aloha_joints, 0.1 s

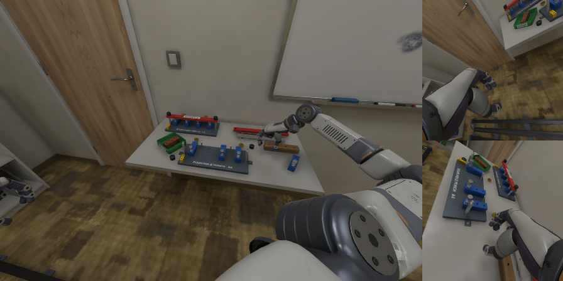R joints 118 117 -108 97 99 -66 -31, 347 -617 82, 1 4 -100, 98 17 2, 48, tips 15 15 124, 24 78 125, 6 79 126, -10 40 66, -21 39 60. L joints 73 51 -58 102 74 -74 14, 591 202 156, 0 0 -100, -84 54 0, 41, tips 15 -19 124, 24 -75 125, 7 -75 126, -10 -40 66, -21 -39 60. Torso joints 559. Base. Head -41 37. Camera 115 -57 528, 60 -52 -61, -66 -75 0
[1.266, 0.890, -1.014, 1.785, 1.287, -1.286, 0.243, 0.43, 0.015, -0.019, 0.124, 0.024, -0.075, 0.125, 0.007, -0.075, 0.126, -0.010, -0.040, 0.066, -0.021, -0.039, 0.060, 2.053, 2.044, -1.887, 1.697, 1.729, -1.149, -0.541, 0.50, 0.015, 0.015, 0.124, 0.024, 0.078, 0.125, 0.006, 0.079, 0.126, -0.010, 0.040, 0.066, -0.021, 0.039, 0.060, 0.559, 0.000, 0.000, 0.000, -0.715, 0.654]

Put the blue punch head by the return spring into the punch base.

[1.266, 0.889, -1.014, 1.785, 1.286, -1.286, 0.243, 0.43, 0.015, -0.019, 0.124, 0.024, -0.074, 0.125, 0.007, -0.075, 0.125, -0.010, -0.040, 0.066, -0.021, -0.039, 0.060, 2.058, 2.142, -1.810, 1.622, 1.752, -1.262, -0.716, 0.50, 0.015, 0.016, 0.124, 0.024, 0.079, 0.125, 0.006, 0.079, 0.126, -0.010, 0.040, 0.066, -0.021, 0.039, 0.060, 0.559, 0.000, 0.000, 0.000, -0.713, 0.655]
